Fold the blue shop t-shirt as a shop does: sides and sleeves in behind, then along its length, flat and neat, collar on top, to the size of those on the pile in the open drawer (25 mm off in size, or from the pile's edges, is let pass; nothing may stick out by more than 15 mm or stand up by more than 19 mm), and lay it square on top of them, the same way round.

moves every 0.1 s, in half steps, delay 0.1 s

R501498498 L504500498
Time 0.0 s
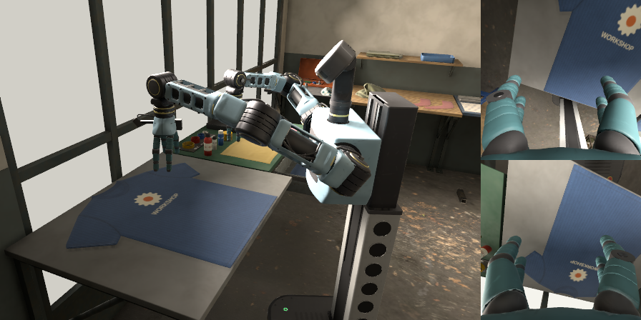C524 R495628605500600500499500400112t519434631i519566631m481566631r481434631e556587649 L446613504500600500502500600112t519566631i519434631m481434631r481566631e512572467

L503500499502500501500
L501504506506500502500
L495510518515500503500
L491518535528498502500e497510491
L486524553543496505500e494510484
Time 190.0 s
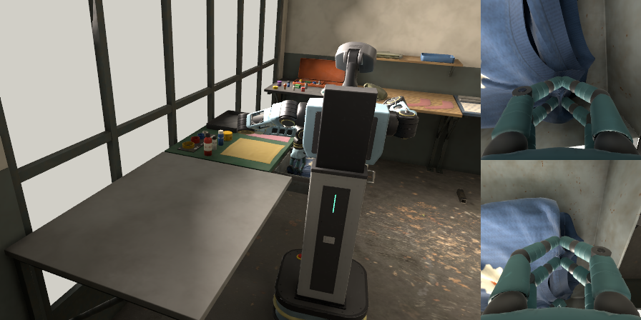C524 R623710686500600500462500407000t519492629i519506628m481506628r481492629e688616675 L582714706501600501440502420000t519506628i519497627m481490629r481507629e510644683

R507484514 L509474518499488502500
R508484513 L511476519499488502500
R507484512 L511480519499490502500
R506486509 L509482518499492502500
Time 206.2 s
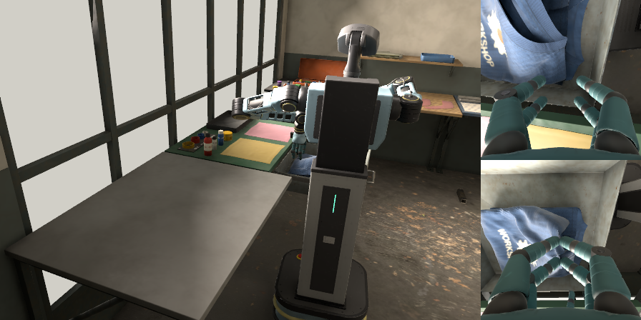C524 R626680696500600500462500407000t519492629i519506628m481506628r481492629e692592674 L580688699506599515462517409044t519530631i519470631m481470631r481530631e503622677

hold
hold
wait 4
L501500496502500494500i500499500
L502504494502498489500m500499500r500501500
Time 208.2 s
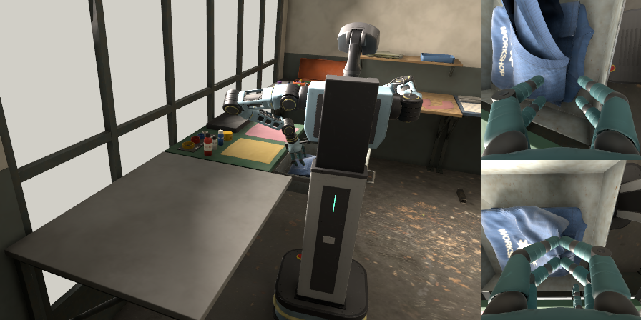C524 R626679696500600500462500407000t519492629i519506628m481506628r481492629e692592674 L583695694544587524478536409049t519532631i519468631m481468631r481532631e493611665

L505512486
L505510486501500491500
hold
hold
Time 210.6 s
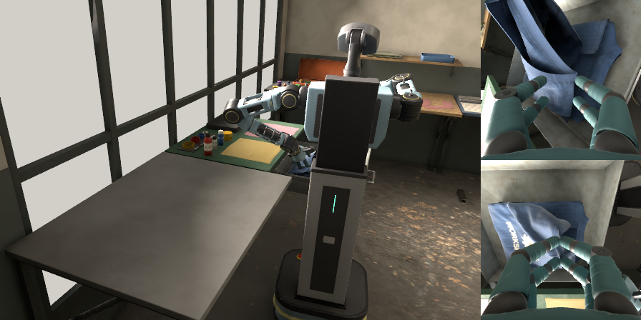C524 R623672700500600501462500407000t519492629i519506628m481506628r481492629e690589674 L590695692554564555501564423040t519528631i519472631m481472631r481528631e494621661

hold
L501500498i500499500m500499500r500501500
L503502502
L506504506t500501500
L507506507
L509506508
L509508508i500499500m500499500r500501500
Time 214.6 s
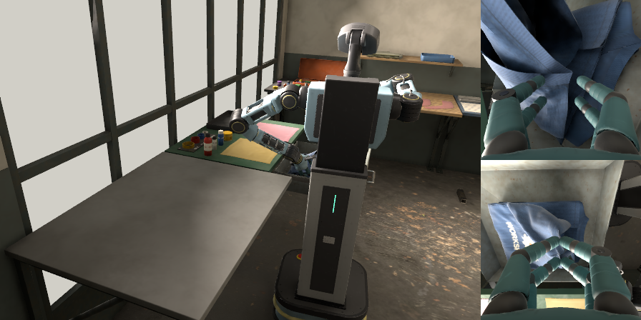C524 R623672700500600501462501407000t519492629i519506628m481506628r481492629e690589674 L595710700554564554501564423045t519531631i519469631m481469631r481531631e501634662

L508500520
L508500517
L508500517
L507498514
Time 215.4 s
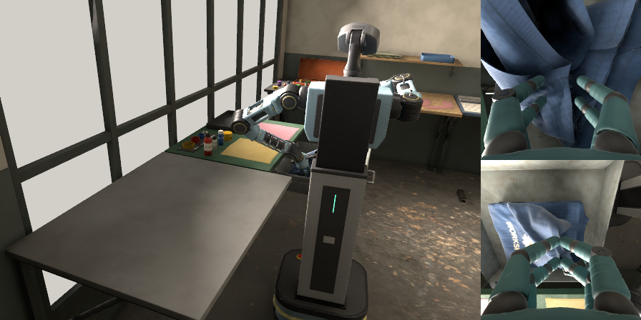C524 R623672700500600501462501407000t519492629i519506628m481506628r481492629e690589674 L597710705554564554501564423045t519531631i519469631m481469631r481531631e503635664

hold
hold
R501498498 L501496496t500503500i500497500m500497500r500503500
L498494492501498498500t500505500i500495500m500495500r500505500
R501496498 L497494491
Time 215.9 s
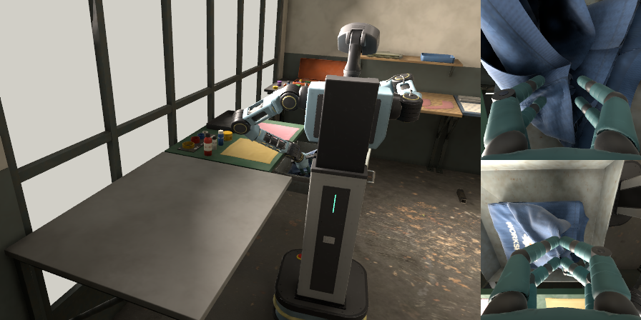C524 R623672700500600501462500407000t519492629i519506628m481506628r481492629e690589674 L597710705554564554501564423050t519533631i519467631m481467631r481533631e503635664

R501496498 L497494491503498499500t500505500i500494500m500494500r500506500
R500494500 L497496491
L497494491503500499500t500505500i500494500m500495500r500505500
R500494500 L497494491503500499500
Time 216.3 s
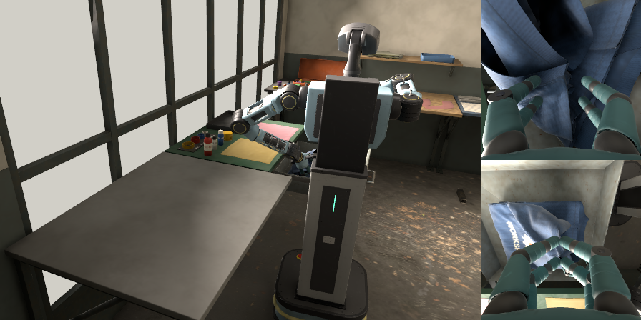C524 R623671701500600501462500407000t519492629i519506628m481506628r481492629e690589674 L596710704554563555502565424061t519539631i519462631m481462631r481538631e502635663

L498494489t500505500i500495500m500495500r500505500
R498494499 L498496489503498499500
R498494499 L498494489t500505500i500495500m500495500r500505500
L497494491t500503500
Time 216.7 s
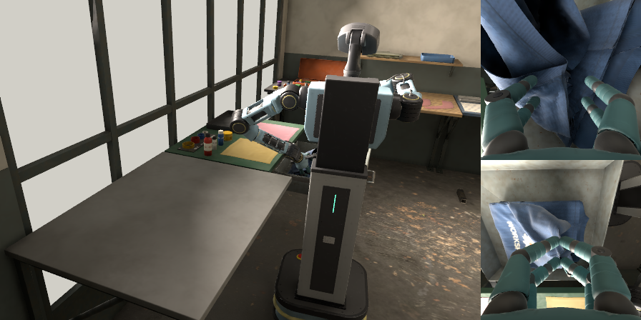C524 R623671701500600501462501407000t519492629i519506628m481506628r481492629e690589674 L596709703554562556502566425071t519544631i519457631m481457631r481543631e502635662

R501494498499498502500 L497494491503500499500t500504500i500495500m500495500r500505500
R501494498 Lt500503500
R500494500 L498494499t500505500i500495500m500495500r500505500
R500494500500500500500 L499494502501498498500m500496500r500504500
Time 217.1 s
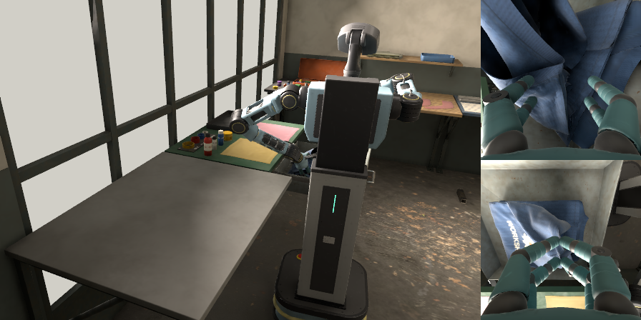C524 R623670701499600500463500407000t519492629i519506628m481506628r481492629e690589674 L595708702554562557503567425080t519548631i519452631m481453631r481548631e501634662

L499492504t500504500i500495500m500495500r500505500
L501494503503498499500t500503500m500496500r500504500
R501496498 L501494503
L502494501503500499500
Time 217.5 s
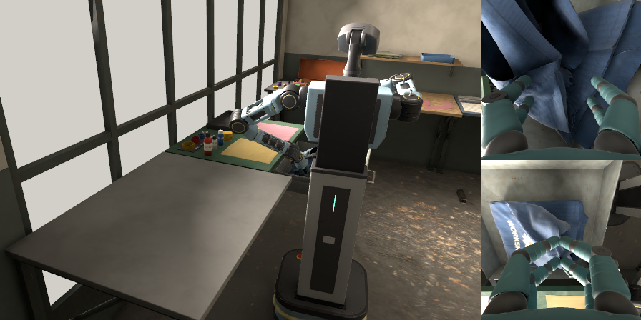C524 R623669701500600500463500407000t519492629i519506628m481506628r481492629e690588674 L595707703554561558504567426088t519553631i519448631m481448631r481552631e501634662

hold
hold
hold
L498500499498496499500
L496500499499492497500
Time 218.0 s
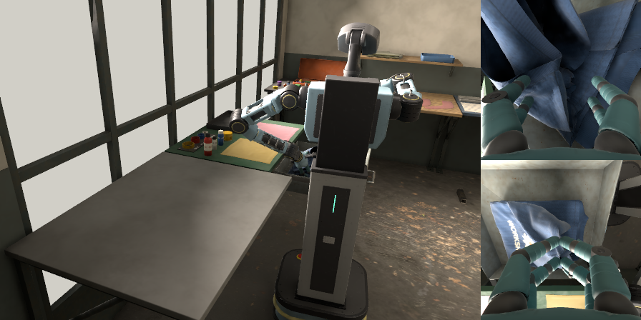C524 R623669701500600500463500407000t519492629i519506628m481506628r481492629e690588674 L595707703554560558504568426089t519553631i519448631m481448631r481553631e501634662

L496500499498490496500
L494500498499488494500
L494498498497486493500e500502500
L491498499498484492500
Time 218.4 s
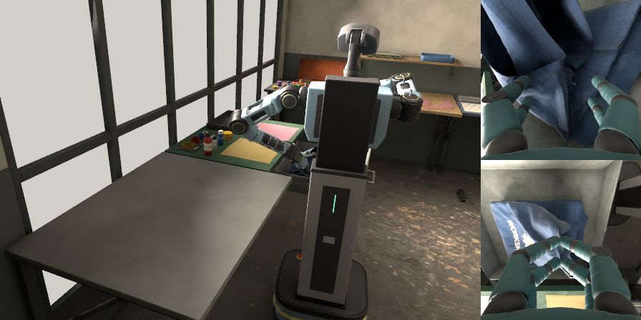C524 R623669701500600500463500407000t519492629i519506628m481506628r481492629e690588674 L594707703552560561510566426089t519553631i519448631m481448631r481553631e501634661

L491498499497482491500
L489498498497480491500
L489498498497480491500
Rt500524485m500469476r500531476 L491498496498480492500
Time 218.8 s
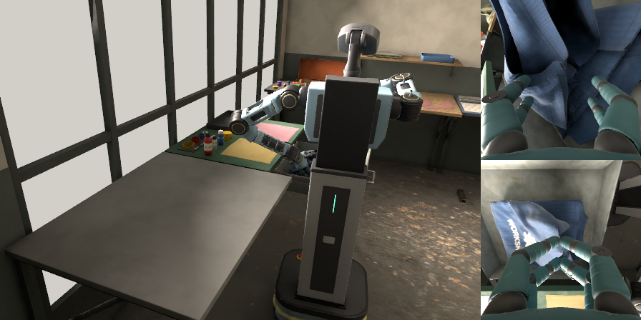C524 R623669701500600500463500407000t519492629i519506628m481504627r481495628e690588674 L592707703549558565521564426089t519553631i519448631m481448631r481553631e501635660

L492498497498480492500
L492498497498482492500
L492500497498482492500
L492500497498484492500
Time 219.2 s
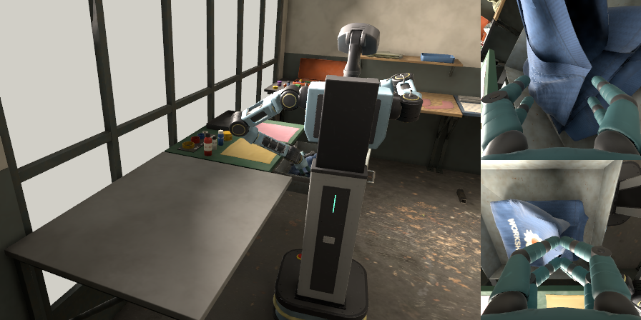C524 R623669701500600500463500407000t519492629i519506628m481504627r481495628e690588674 L591707703545557569532562428089t519553631i519448631m481448631r481553631e501636658

L494500498497486493500
L495498497499488494500
hold
hold
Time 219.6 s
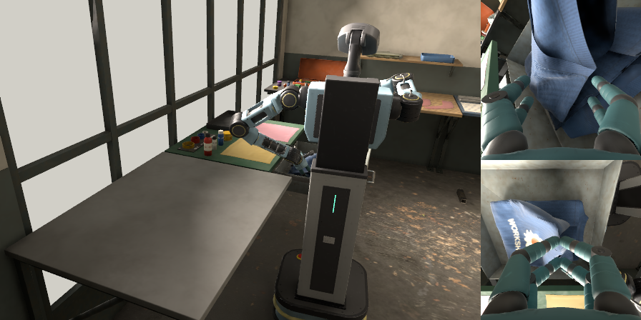C524 R623669701500600500463500407000t519492629i519506628m481504627r481495628e690588674 L589707703542556572539560430089t519553631i519448631m481448631r481553631e501637657

hold
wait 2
L504500498
L507502497
L512502496
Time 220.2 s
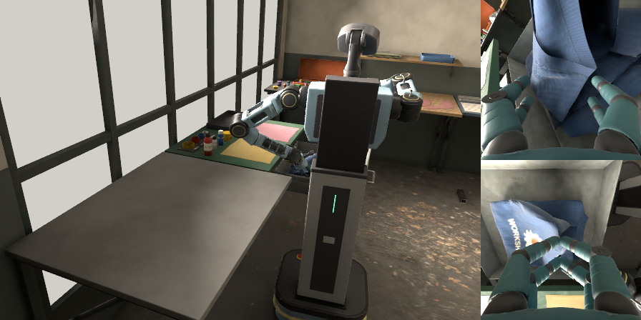C524 R623669701500600500463500407000t519492629i519506628m481504627r481495628e690588674 L590707703542556572539560430089t519553631i519448631m481448631r481553631e501638657

L515502496
L518502498
L517502500
L518500502
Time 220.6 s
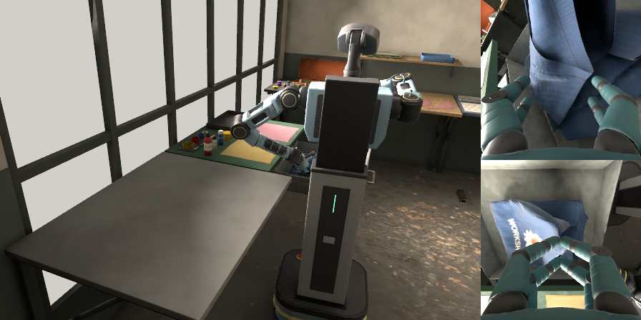C524 R623669701500600500463500407000t519492629i519506628m481504627r481495628e690588674 L592707703542556572539560431089t519553631i519448631m481448631r481553631e503640656

L517500507
L518500512
L519500515
L517498518
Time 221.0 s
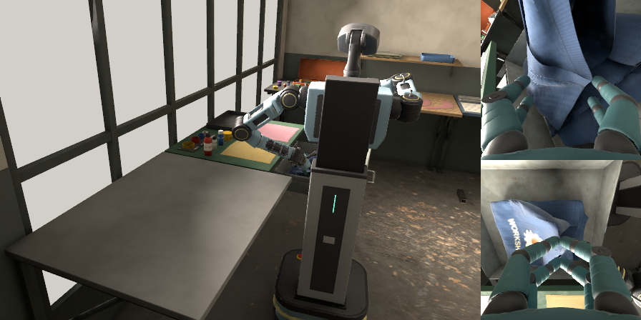C524 R623669701500600500463500407000t519492629i519506628m481504627r481495628e690588674 L594708704542556572539560431089t519553631i519448631m481448631r481553631e505642657

L514498519
L513498523
L512498522
L510496521
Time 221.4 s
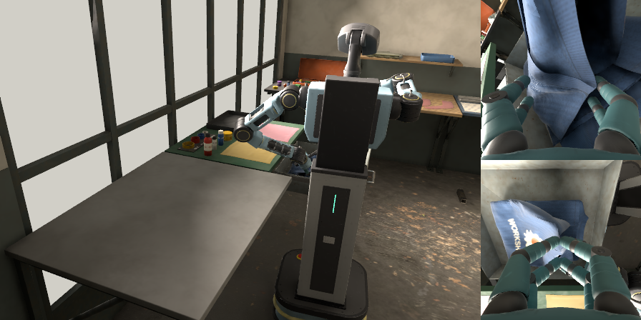C524 R623669701500600500463500407000t519492629i519506628m481504627r481495628e690588674 L597708708542556572540560431089t519553631i519448631m481448631r481553631e506643658

L507496519
L504492515
L502488511
L502486508
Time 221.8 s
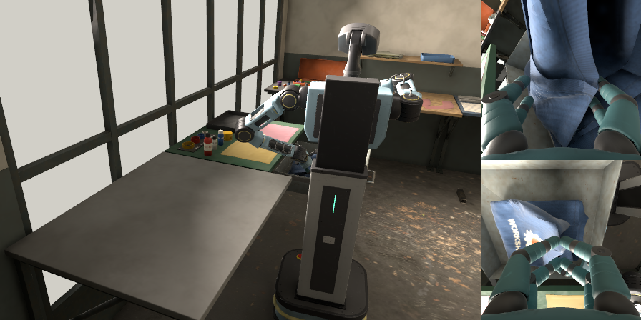C524 R623669701500600500463500407000t519492629i519506628m481504627r481495628e690588674 L598707711542556572539560430089t519553631i519448631m481448631r481553631e507643659

L500484507
L499484504
L499486502
L500488500
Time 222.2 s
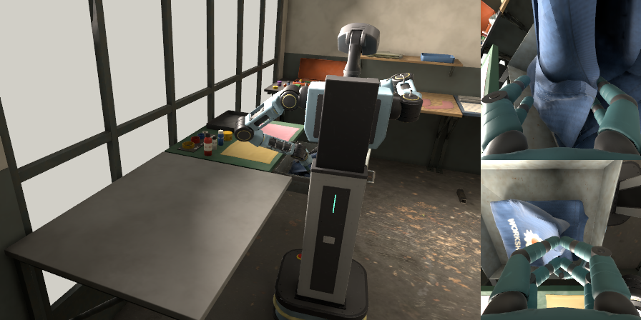C524 R623669701500600500463500407000t519492629i519506628m481504627r481495628e690588674 L597705712542556572539560430089t519553631i519448631m481448631r481553631e506642660

hold
hold
hold
hold
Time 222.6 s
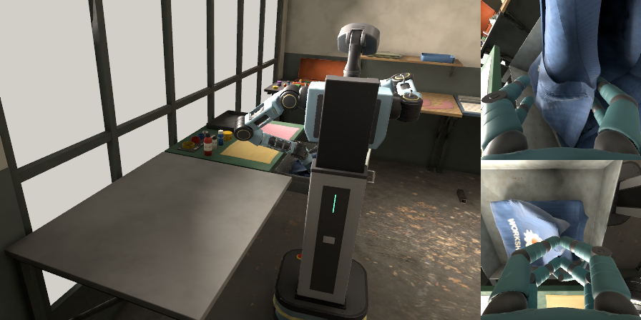C524 R623669701500600500463500407000t519492629i519506628m481504627r481495628e690588674 L597704712542556572539560430089t519553631i519448631m481448631r481553631e506642660

Lt500496501i500507501m500507501r500493501
L498498499498500499500t500486501i500521501m500521501r500479501
L498496499t500474499i500538496m500538496r500462496e496492509
Lt500466494i500549486m500549486r500451486
L500494500t500468490i500541483m500541483r500459483
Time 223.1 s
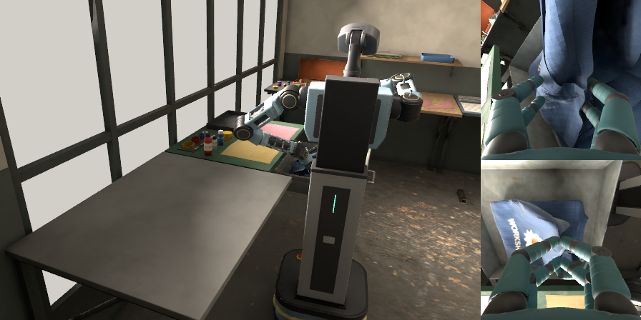C524 R623669701500600500463500407000t519492629i519506628m481504627r481495628e690588674 L597703712542556571540559430028t519527630i519482628m481482628r481518629e506641661

Lt500478492i500525487m500525487r500475487
L501494498t500497499i500501500m500506498r500494498
L501494498t500506503i500488506m500493503r500507503
L501494498t500523505i500467509m500472506r500528506
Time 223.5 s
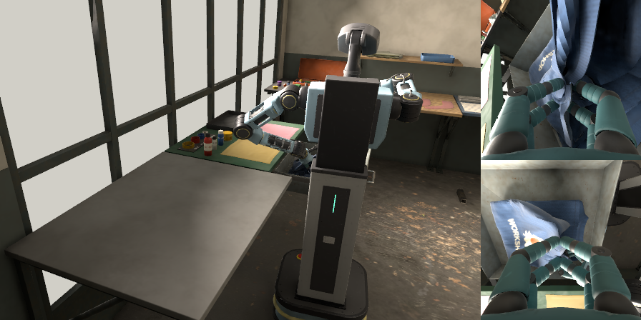C524 R623669701500600500463500407000t519492629i519506628m481504627r481495628e690588674 L597703712542556571540559430005t519515627i519494624m481491625r481509625e505641661

L501494498t500513505i500476508m500480506r500520506
L501494498t500513502i500479503m500480503r500520503
Lt500503500i500493501m500493501r500507501
L500494500m500497500r500503500
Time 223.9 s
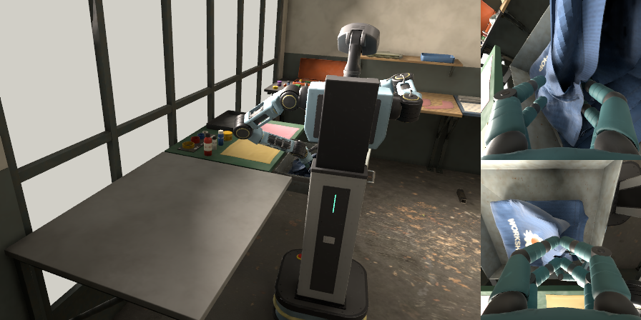C524 R623669701500600500463500407000t519492629i519506628m481504627r481495628e690588674 L597702712542556571540559430049t519533631i519468631m481467631r481533631e505640661

hold
L498494499t500492499i500512498m500512498r500488498
Lt500483496i500525493m500525493r500475493
L499494497t500473491i500539483m500539484r500461484
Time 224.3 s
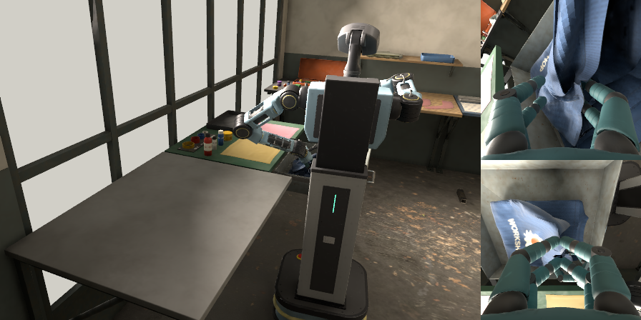C524 R623669701500600500463500407000t519492629i519506628m481504627r481495628e690588674 L597701713542556571540559430031t519525630i519478629m481478629r481522629e505640662

Lt500474490i500537481m500536482r500464482
L500494500t500485495i500519491m500520491r500481491
Lt500491498i500510497m500514495r500486495
L500494500t500495500i500504500m500508498r500492498
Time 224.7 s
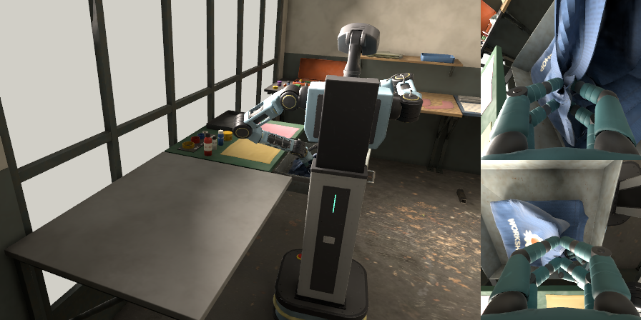C524 R623669701500600500463500407000t519492629i519506628m481504627r481495628e690588674 L597701713542556571540559430000t519512627i519495624m481492626r481508626e505639662

Lt500508504i500489507m500492505r500509505
L501494498t500504503i500494505m500497503r500503503
L501494498t500501501i500498502m500500501r500501501
Lt500499500i500501500m500501500r500499500
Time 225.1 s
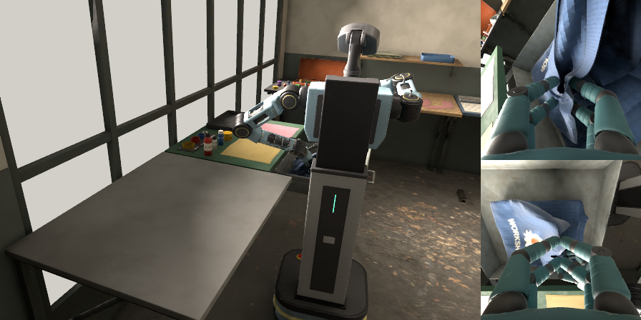C524 R623669701500600500463500407000t519492629i519506628m481504627r481495628e690588674 L597700713542556571540559430010t519516630i519490629m481489629r481512629e504639662

Li500500501r500500501
Lt500501501i500498501m500498501r500502501
Lt500498499i500503499m500503499r500497499
Lt500496499i500505498m500504499r500495499
Lt500491497i500512495m500512495r500488495
Lt500486494i500520489m500520489r500480489
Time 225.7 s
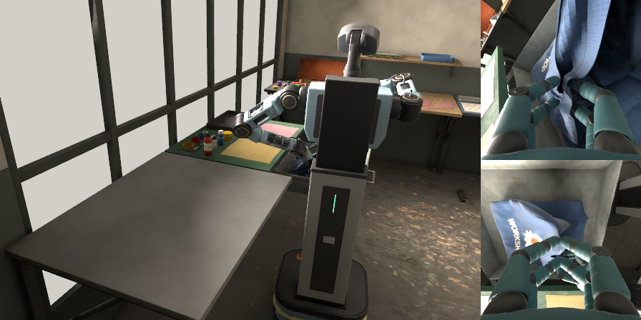C524 R623669701500600500463500407000t519492629i519506628m481504627r481495628e690588674 L597700713542556571540559430003t519512629i519493628m481492628r481509629e504639662

Lt500480489i500528480m500531479r500469479
Lt500478487i500531477m500533476r500467476
Lt500477487i500532476m500534475r500466475
hold
hold
Li500532475
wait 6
R504498498499500502500 L503490499501504503500
R507498500498500503500 L507482500499508504500
R512496501497500505500 L510474500498512506500
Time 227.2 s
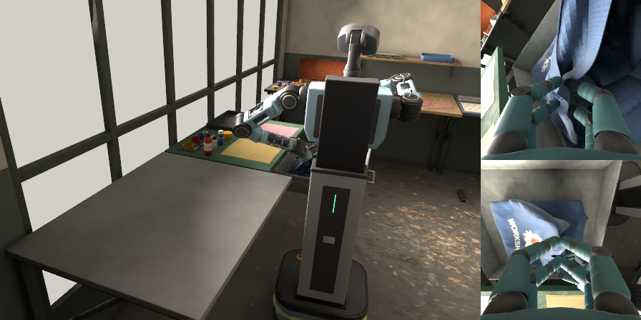C524 R623669701499600499463499407000t519492629i519506628m481504627r481495628e690589674 L597699713542557571538560429000t519510628i519495628m481493628r481508629e504638662

R515496503496500507500 L513472499496514507500
R516496501496500507500 L514468497494514508500
R516496501496500509500 L514468497493514507500
R518496502496500509500 L515466496493516507500
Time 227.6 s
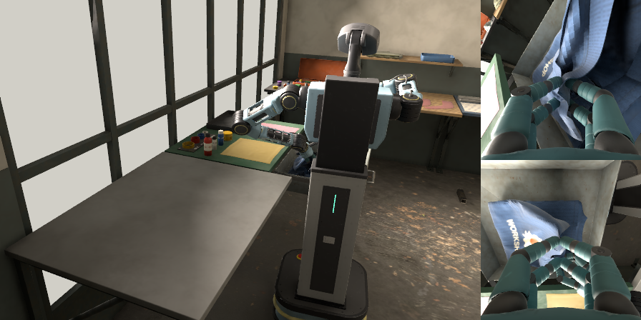C524 R625669702495600497463496407000t519492629i519506628m481504627r481495628e694589673 L599694713545560566530559425000t519510628i519495628m481493628r481508629e503636665

R518496502495500511500 L515466496492516509500
R518498502495500511500 L513466495492516509500
R518498502494500513500 L514466493492516509500
R519500501494500513500 L514468493492516509500
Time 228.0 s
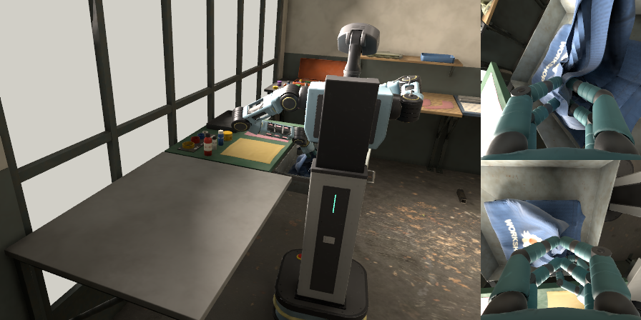C524 R628668702489599494463491407000t519492629i519506628m481504627r481495628e698591671 L601689712548565559521557420000t519510629i519495628m481493628r481508629e503632668

R521500502494500513500 L516468491492516509500
R521500502493498514500 L515468488490516508500
R521500502493498514500 L515470486490518508500
R516502501493498514500 L513476485490516508500
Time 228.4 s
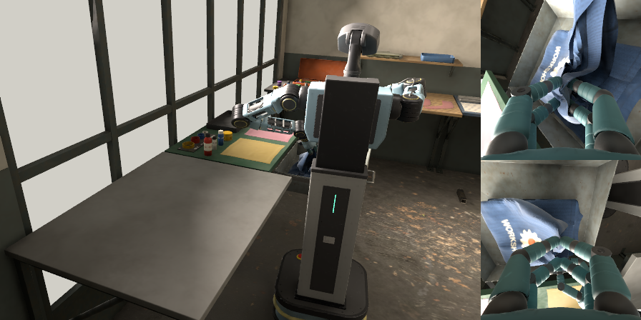C524 R630669703482598490465484408000t519492629i519506628m481504627r481495628e703593669 L603685711549570551512553416000t519511629i519495628m481493628r481508629e503629671

R513502502494498513500 L511482483493516507500
R508502498493498510500 L510492482493514507500
R506502499494498508500 L505500482494514506500
L505502486495510504500
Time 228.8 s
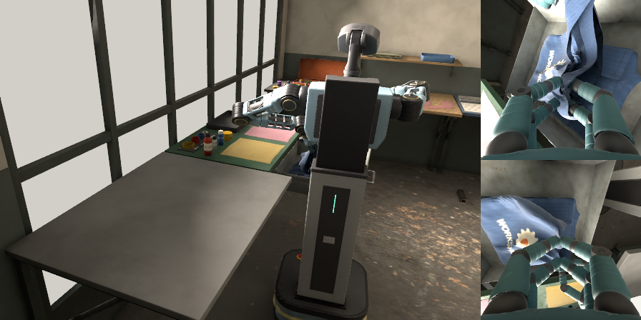C524 R632669703476596486467479408000t519492629i519506628m481504627r481495628e705596668 L605683708550574544503550413000t519511629i519495628m481493628r481508629e503628673

R501502498498500503500
hold
hold
hold
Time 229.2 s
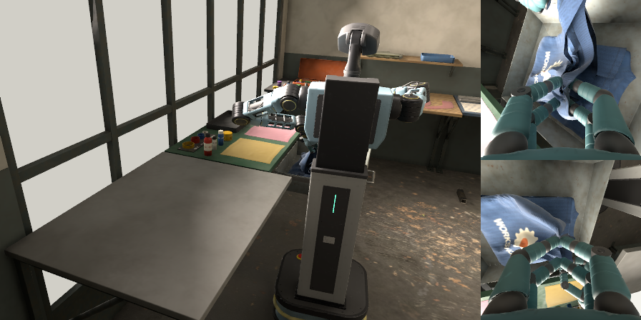C524 R632669703475596485467477408000t519492629i519506628m481504627r481495628e706597668 L605683707551575542500549413000t519511629i519495628m481493628r481508629e503628673

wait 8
L501502496
R501500498499500502500 L501506491499502502500
L502510489498504503500
R501502498 L501514488497506505500
R499502497499500504500 L502516487497506505500
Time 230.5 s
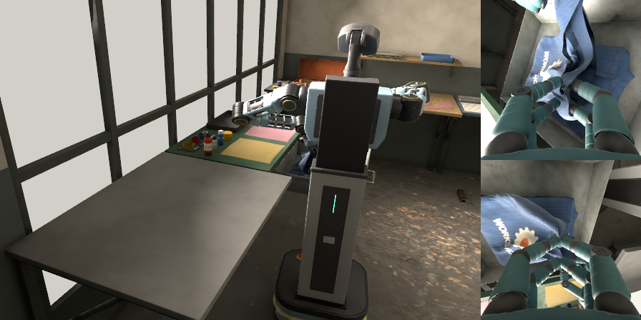C524 R632670703474595485467477408000t519492629i519506628m481504627r481495628e706597668 L605685706551576541499548412000t519511629i519495628m481493628r481508629e503628673

R499504497 L500518486497508505500
R499506497 L501522484497508505500
R499508497498498503500 L498526484496508507500
R499510497 L498530484496508507500
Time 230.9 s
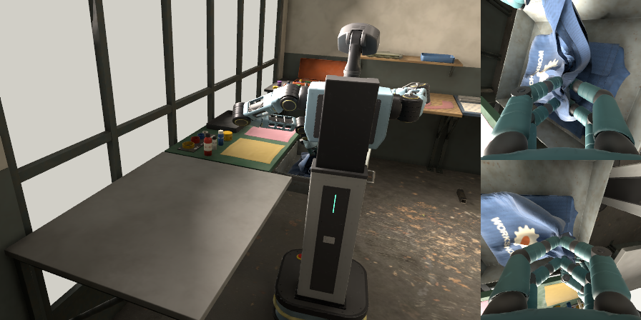C524 R632670703473595485468476408000t519492629i519506628m481504627r481495628e706598667 L605688704550578537494546412000t519511629i519495628m481493628r481508629e504629673

R499512497498498503500 L497534483494510508500
R498514496498500503500 L493542481494510508500
R495518497498500503500 L492548480493510507500e507506504
R493520496498500503500 L492554480493510507500e508506506
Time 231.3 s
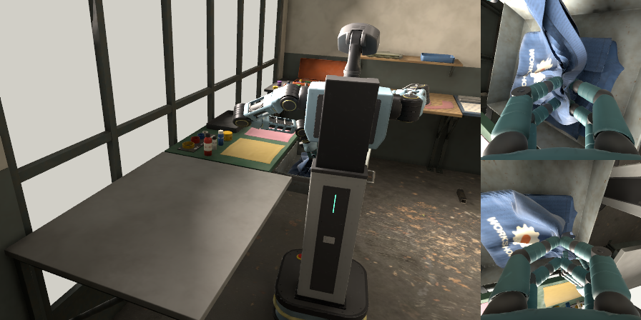C524 R631672703471594483469474409000t519492629i519506628m481504627r481495628e706600668 L604694702548581533488543411000t519511629i519495628m481493628r481508629e505630673

R491524496498500503500 L491556482493510510500
R491524496498500503500 L490552483492512512500
R491524496498500503500 L488546485492512512500
R489520498498498503500 L487542487493512514500
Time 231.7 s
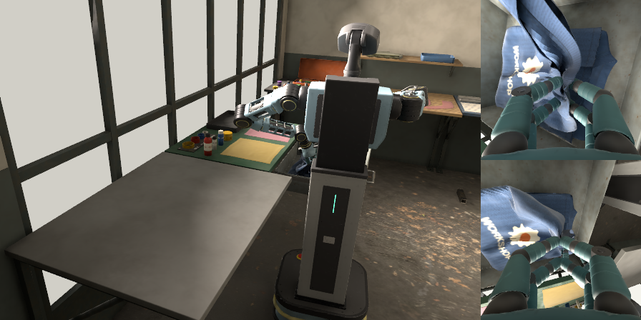C524 R630676703469593482470472409000t519492629i519506628m481504627r481495628e704602668 L603703699546585527480539410000t519511629i519495628m481493628r481508629e506632674

R489520498 L485538490494514515500
R489518498499500504500 L483534493493514517500
R489518498 L482528495493514517500
R488516499499500504500 L479522498496514517500m500533475
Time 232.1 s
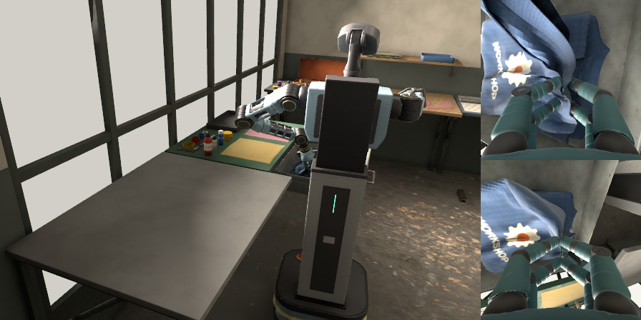C524 R628679703468593480471471409000t519492629i519506628m481504627r481495628e703605669 L600709698541589520471534410000t519511629i519495627m481493628r481508629e508633676

R487516498 L479520498496514517500
R486516500 L478516500496514517500i500531476
R486516500499500502500t500521487r500532476 L478514500496514517500t499476486
R484514499 L478512500496514517500
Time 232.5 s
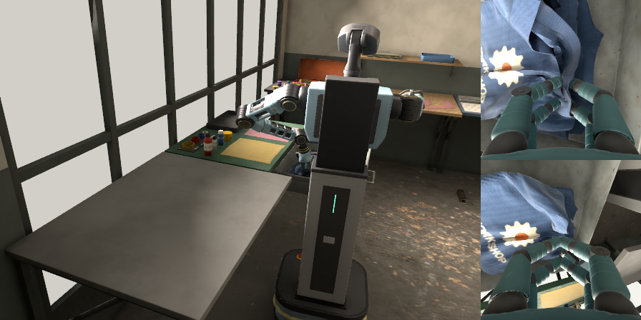C524 R626682703467592480471470409000t519495627i519504627m481504627r481495628e701607669 L597712698534593515461529412000t519511629i519496627m481493628r481508629e509632677

R487512498t500498504i500503504m500503504r500498504 L480510501497512512500
R491506499
Rt500500503i500501503m500500503r500500503 L494502498499504504500
Rt500503499i500496499m500496499r500505498
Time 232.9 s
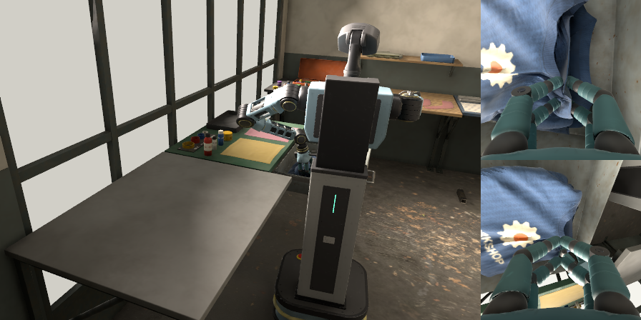C524 R624684703466592479471469409000t518492631i519507631m481507631r481492631e700608670 L594714698529595512455524414000t519511629i519496627m481493628r481508629e509632678

Rt500515492i500478488m500478488r500523487 L501498498
Rt500523485i500466476m500466476r500534475
Rt500517491i500475485m500475485r500525485
Rt500509496i500485492m500485492r500515492
Rt500502499i500496497m500496497r500505497
Rt500500499i500498498m500498498r500502498
hold
